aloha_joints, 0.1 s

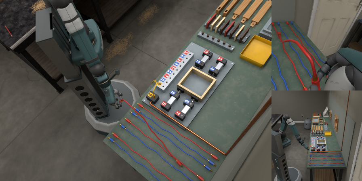R joints 77 17 139 -14 41, 191 -428 991, 41 -5 -91, -32 -94 -10, 3, tips 19 33 108, 18 56 109, 6 45 63. Torso joints 694. Base. Camera 327 -1014 2100, -3 50 -87, 96 -22 -16
[1.350, 0.291, 2.422, -0.238, 0.713, 0.03, 0.019, 0.033, 0.108, 0.018, 0.056, 0.109, 0.006, 0.045, 0.063, 0.694, 0.000, 0.000, 0.000]

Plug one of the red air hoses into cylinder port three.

[1.341, 0.169, 2.351, -0.031, 0.634, 0.00, 0.021, 0.058, 0.089, 0.026, 0.029, 0.086, 0.006, 0.045, 0.063, 0.694, 0.000, 0.000, 0.000]
